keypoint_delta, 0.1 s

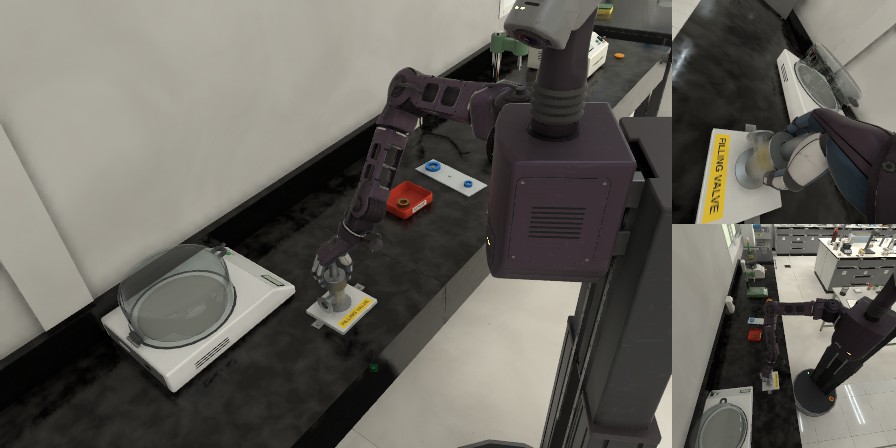R -93 876 940, 0 100 0, -97 0 -22, 46, tips 13 10 105, 18 69 105, 3 69 105, -11 62 102, -23 64 92. Base. Camera 970, -6 60 79, 99 10 0

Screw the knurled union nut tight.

R499499499486500497515500504t504537488i499477495m501487497r500499500l500500500 B500500500
